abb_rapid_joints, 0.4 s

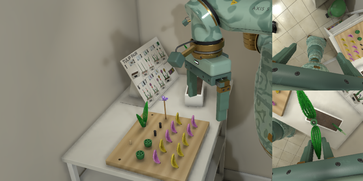R joints 82 144 -83 108 -116 107 -69, 25 -639 312, 0 0 -100, -1 -100 0, 22. L joints 130 17 -107 83 162 -110 97, 445 64 471, 0 0 -100, 0 -100 0, 110. Torso joints 449. Base. Camera 756 550 817, -26 -85 -47, -94 34 -10
T_ROB_R: MoveAbsJ [82.0,143.9,-83.0,108.2,-115.6,106.8,-68.8], vmax, fine, tool0;
T_ROB_R: g_MoveTo 22.4;
T_ROB_L: MoveAbsJ [130.5,16.8,-106.9,83.3,161.6,-110.1,96.9], vmax, fine, tool0;
T_ROB_L: g_MoveTo 110.0;
Set_torso [448.7];
Set_base [0.0,0.0,0.0];

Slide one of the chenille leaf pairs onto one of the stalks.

T_ROB_R: MoveAbsJ [86.0,143.6,-88.6,108.9,-118.4,103.7,-66.8], vmax, fine, tool0;
T_ROB_R: g_MoveTo 19.6;
T_ROB_L: MoveAbsJ [130.6,16.8,-106.9,83.3,161.8,-110.2,96.9], vmax, fine, tool0;
Set_torso [447.8];
Set_base [0.1,0.0,0.0];
